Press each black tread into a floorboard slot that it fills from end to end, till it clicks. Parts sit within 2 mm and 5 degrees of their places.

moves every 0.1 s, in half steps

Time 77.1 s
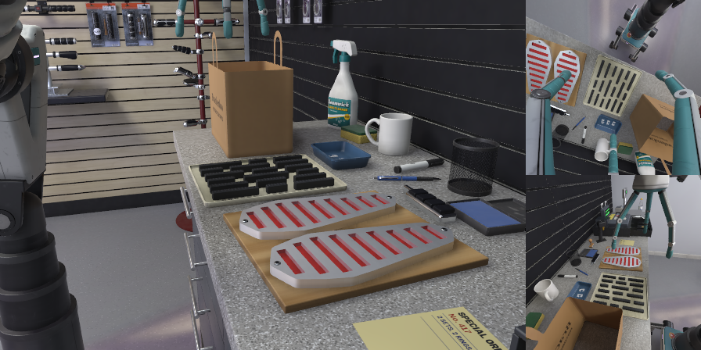C519 R480502470500600500487500599175t500404700i583548700m417548700e450445385

R498498502
B497496500
B489485500
B480473500
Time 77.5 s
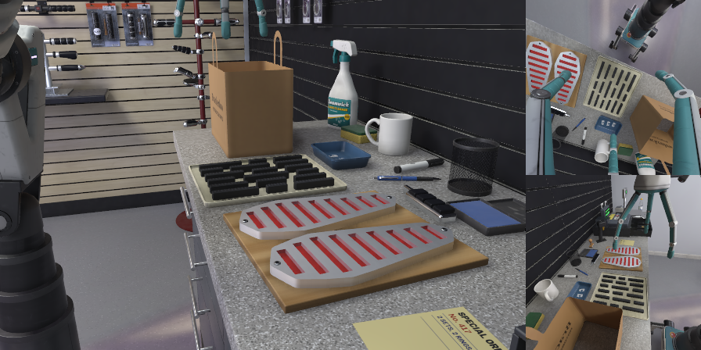C519 R478502468500600499487501599175t500404700i583548700m417548700e449445382

B475466500
B477468500
B485479500
hold
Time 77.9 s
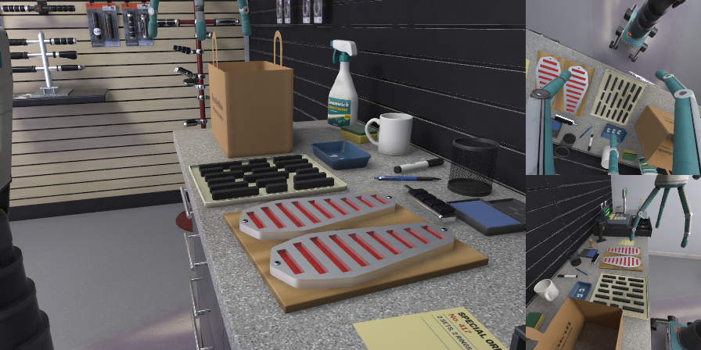C519 R471501450500600501487499599175t500404700i583548700m417548700e442445368

hold
hold
hold
hold
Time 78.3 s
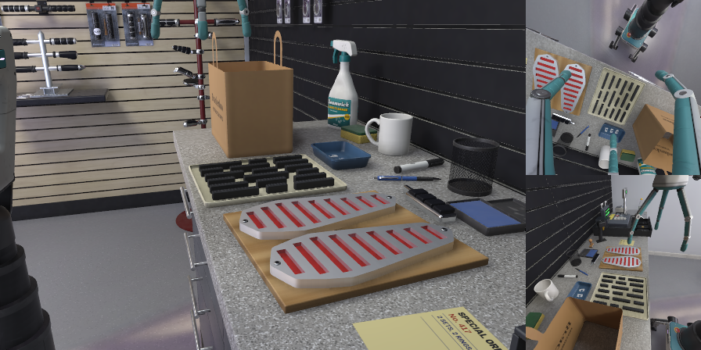C519 R471502457500600499487501599175t500404700i583548700m417548700e442444372

hold
hold
hold
hold
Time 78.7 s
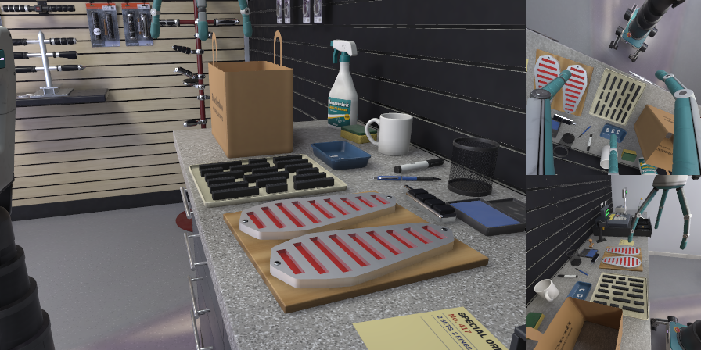C519 R472502454500600500487500599175t500404700i583548700m417548700e442445369

hold
R496498506
hold
hold
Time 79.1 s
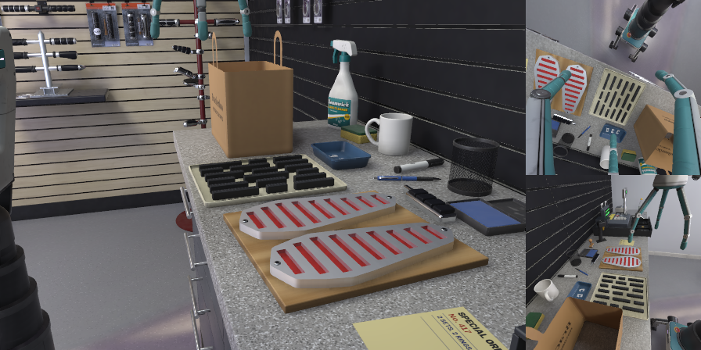C519 R472502454500600500487500599175t500404700i583548700m417548700e442445369

hold
R514500510500498500500t500505500i496498500m504498500
R534502519t500510500i491495500m509495500
R563514533500494500500t500512500i490494500m510494500
R585530543500492500500t500511500i491495500m509494500e545526553
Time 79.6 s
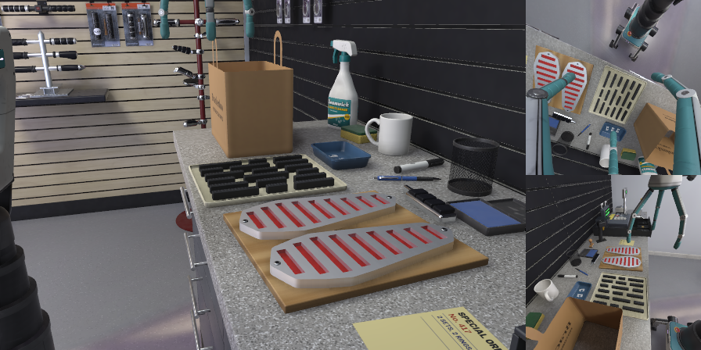C519 R476502456500600500486500599159t500414700i574543700m426543700e444446372

R597556550500490500500t500511500i490495500m509495500e553536557
R597580550500488498500t500511500i490495500m510495500e555546555
R587604545500488498500t500511500i491494500m510495500e557556545
R575618539500488498500t500511500i491494500m509494500e555562535
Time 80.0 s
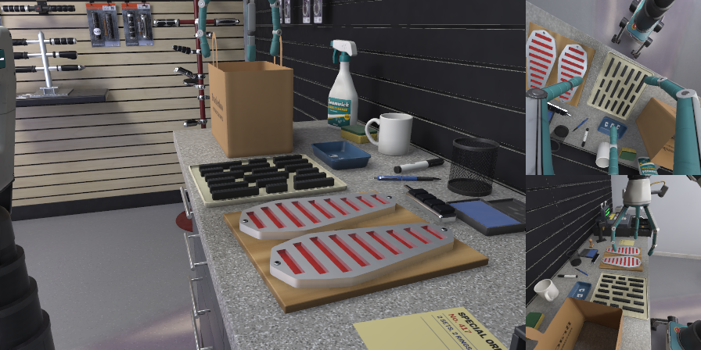C519 R489511463499600500481500598135t500427700i564537700m436537700e453452381

R558618529500488498500t500511500i491494500m509494500e548560523
R542610523500490498500t500511500i490495500m510494500e540554515
R526590516500492498500t500511500i490495500m510495500
R516566510500494498500t500511500i490494500m510495500
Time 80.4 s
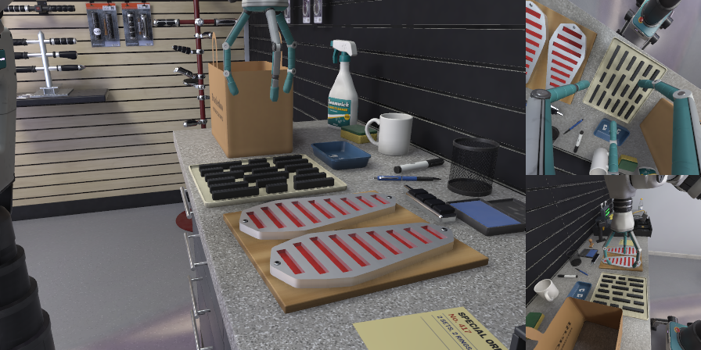C519 R499531467499600500474500597103t500443700i551529700m450529700e459460385

R508538506t500512500i490494500m510494500
Rt500512500i490494500m510494500
R500506502t500512500i490494500m510494500
Rt500512500i490494500m510494500
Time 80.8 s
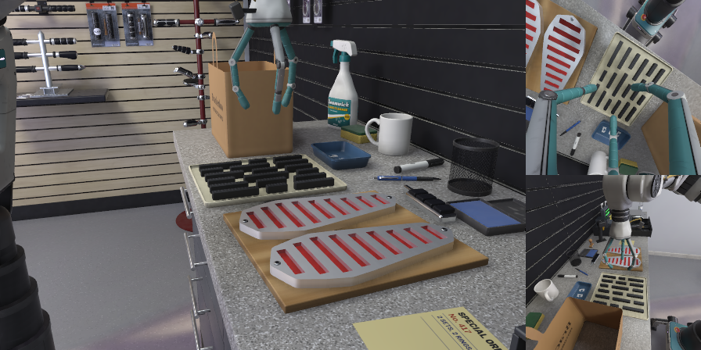C519 R501536468500600500473500596077t500457700i540523700m460523700e461463385

Rt500512500i489494500m511494500
Rt500513500i489494500m511494500
Rt500512500i489494500m511494500
Rt500506500i491494500m510494500
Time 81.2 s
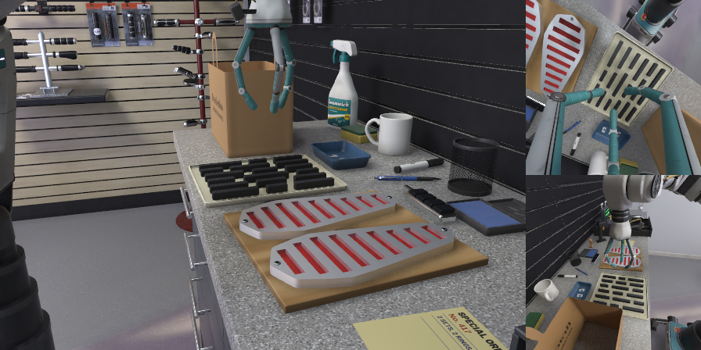C519 R501536468500600500473500596042t500475700i525514700m475514700e461463385

R496496504t500504500i495497500m505497500
R494494504t500504499i496498499m504498499
Rt500501500i499499500m501499500
hold
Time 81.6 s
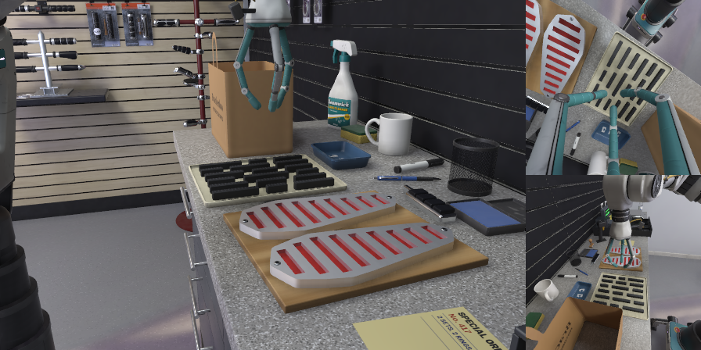C519 R501536468500600500473500596030t500480699i519511699m481511699e461463385

hold
hold
R506538476
R513580452e511536454
R517620440e517554444
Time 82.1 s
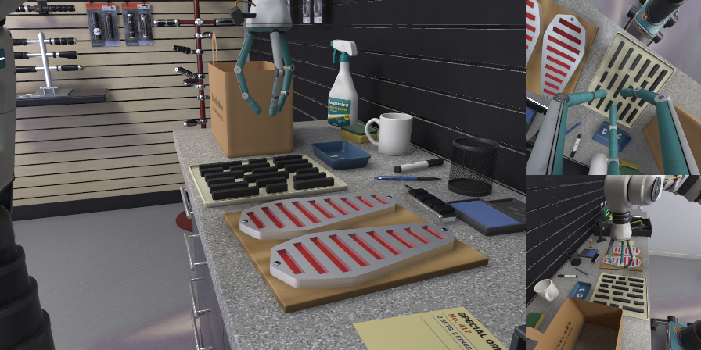C519 R501538467500600500473500596030t500478700i519510700m482510700e461465383

R515638448e519560450
R509634468e523562470
R502622486e520554484
R498590496
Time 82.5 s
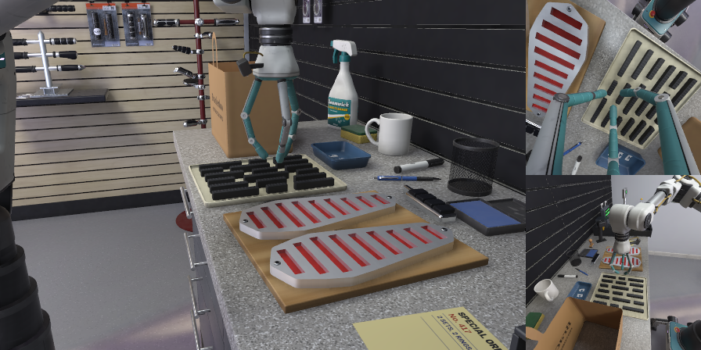C519 R503561459500600500473500596030t500478700i519510700m482510700e464473377

R498558502
R496530502
R496514502
hold
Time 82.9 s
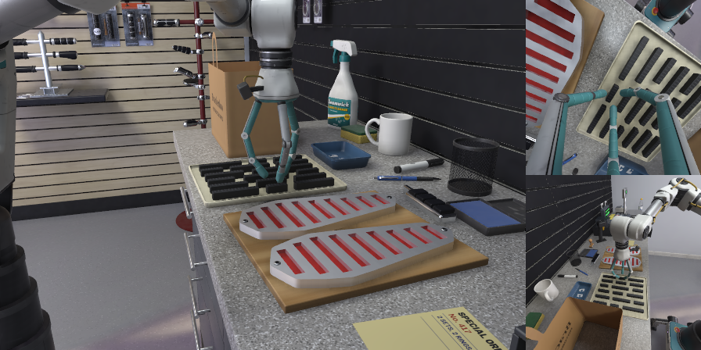C519 R503568459500600500473500596030t500478700i519510700m482510700e466477377

hold
hold
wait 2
R498510502
R500520504
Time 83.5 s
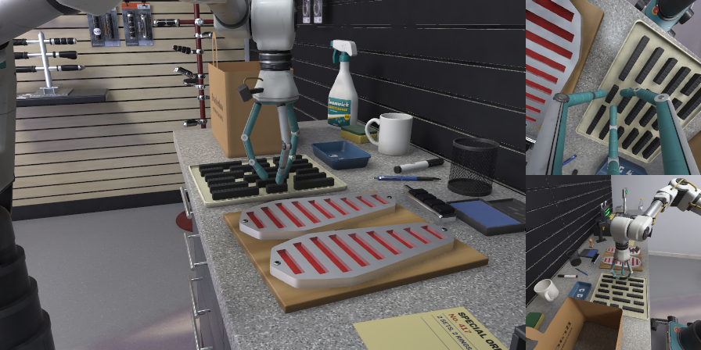C519 R503569459500600500473500596030t500478700i519510700m482510700e466477377

R500526504
R500524504
R498516502
R496510502
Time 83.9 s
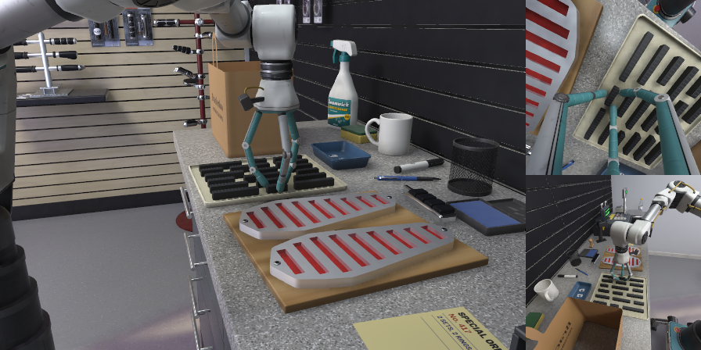C519 R504573459500600500473500596030t500478700i519510700m482510700e467479378

hold
hold
hold
hold
Rt500511500i492496500m507496500
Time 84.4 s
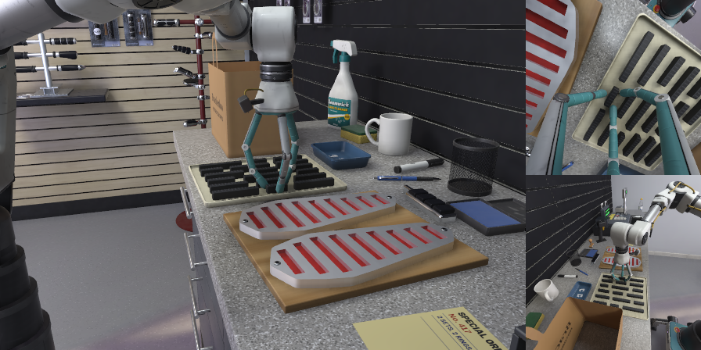C519 R504574459500600500473500596030t500479700i519510700m482510700e467479378

hold
hold
Rt500506499i496497499m504497499
Rt500509497i495495498m506495498
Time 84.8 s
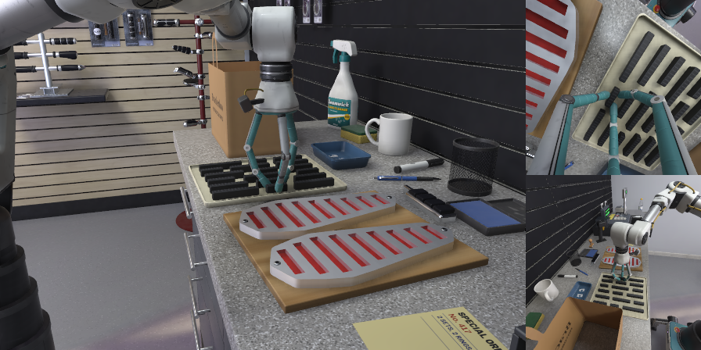C519 R504574459500600500473500596017t500486701i513509700m487509700e467479377

Rt500512496i494494497m508494497
Rt500514495i493492496m509492496
Rt500515495i492490496m509490496
Rt500516494i491489495m509488495
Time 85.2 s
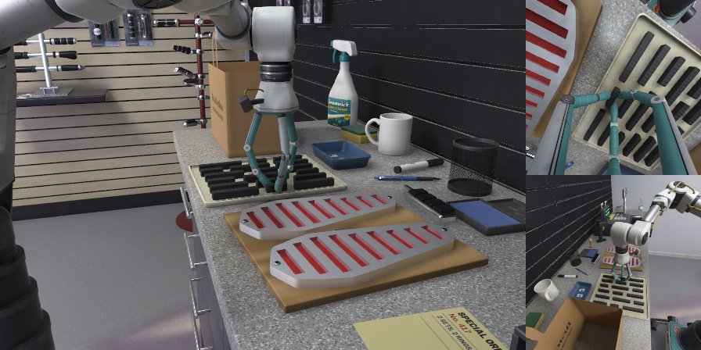C519 R504574459500600500473500596015t500488700i512508700m489509700e467479377

hold
hold
R498480502
R500460500
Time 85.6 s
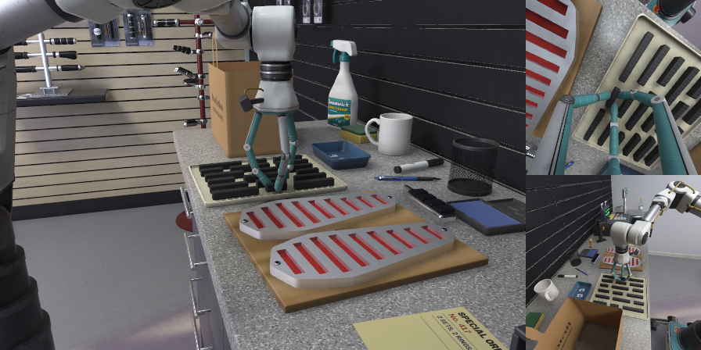C519 R504573459500600500473500596014t500488700i512508699m489508699e467479377

R506444492500506498500
R516438480500516500500e486474486
R537448459500532500500e484478476
R559460439500548500500e486486474
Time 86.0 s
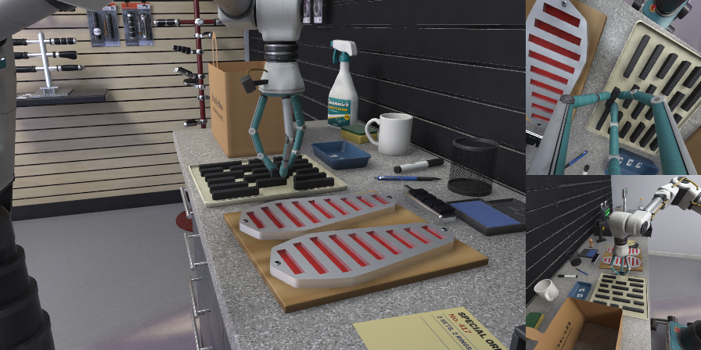C519 R507564455500600500482500598014t500488700i512508699m489508699e465476376

R575476421500562500500e491498470
R588486409500570500500e495508470
R592494406500574500500e496508476
R592496402498576500500
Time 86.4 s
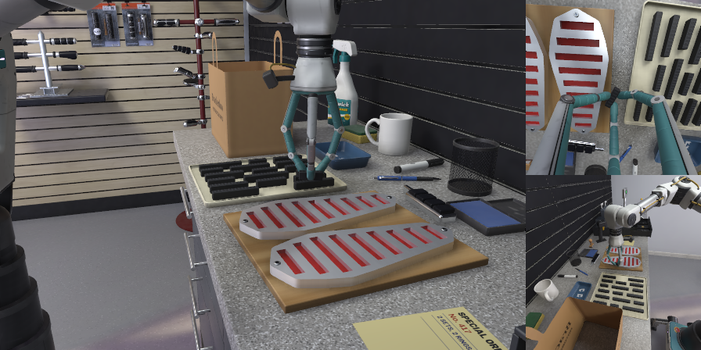C519 R519562443500600500514500599014t500488700i512508699m489508699e463475371

R594498402498578498500
R594498402498578498500
R594498402500578498500
R594496400500578498500e512522506
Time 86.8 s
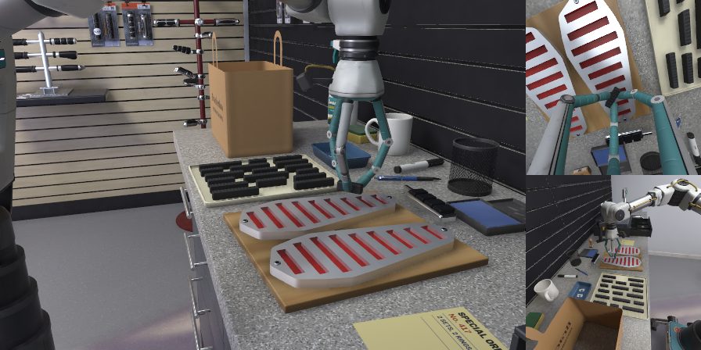C519 R536562426500600500557500582014t500488700i512508699m489508699e464478369

R594496400500578498500e516522516
R594498402498576500500e519526532
R588496409498572500500e523532540
R577498419498564498500e525534542
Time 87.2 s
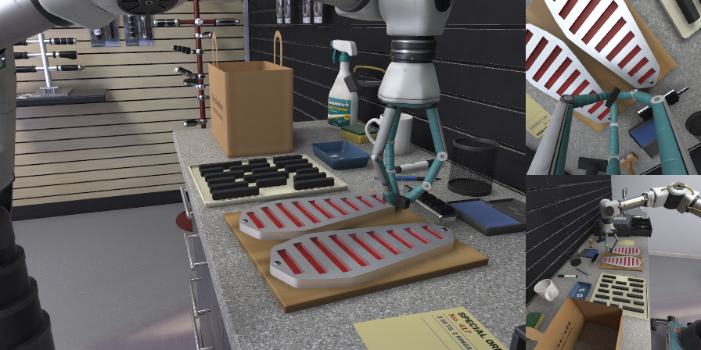C519 R550562411499600500585501552014t500488700i512508699m489508699e466481372

R561504435498552498500e523534542
R545508451498540498500
R529514466498526498500
R516518480500516498500
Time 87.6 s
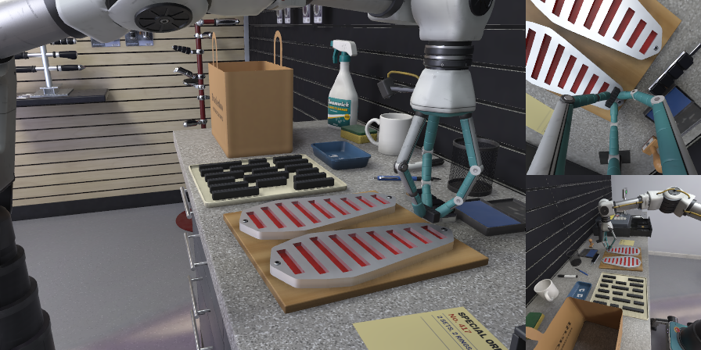C519 R558564403499600500594501534014t500488700i512508699m489508699e469485377

R506516490
R500512498
R498504500
hold
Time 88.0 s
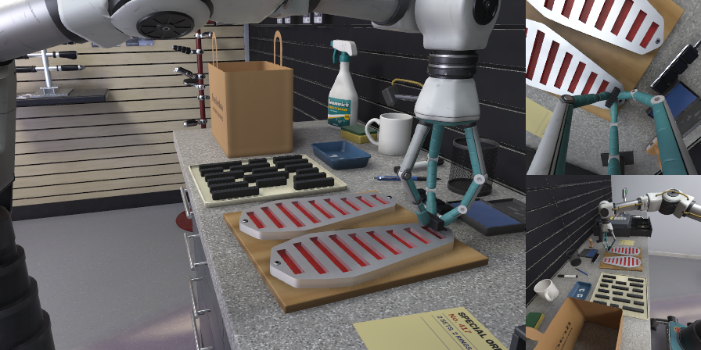C519 R559566402500600500595500531014t500488700i512508699m489508699e469487377

hold
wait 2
R502500498
R506506496
R506510496
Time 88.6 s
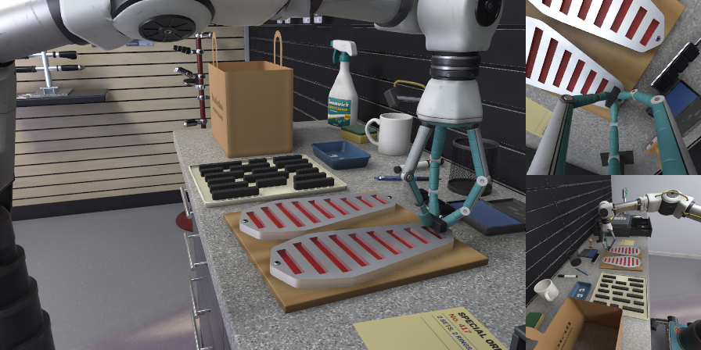C519 R560567401500600500595500531014t500488700i512508699m489508699e470488378

R502512498
R498510500
R496508502498498500500
hold
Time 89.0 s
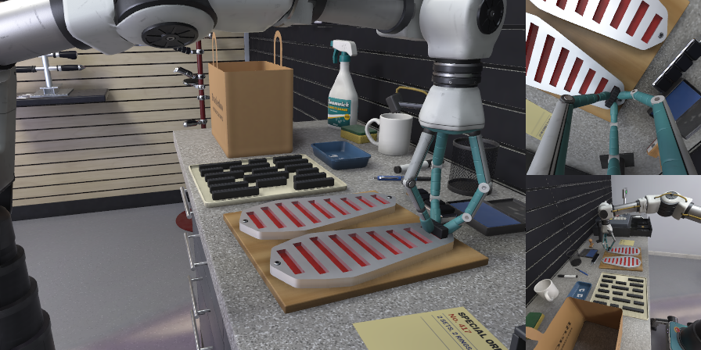C519 R560569401500600500595500531014t500488700i512508699m489508699e470489379

hold
R496500502500500500500
hold
hold
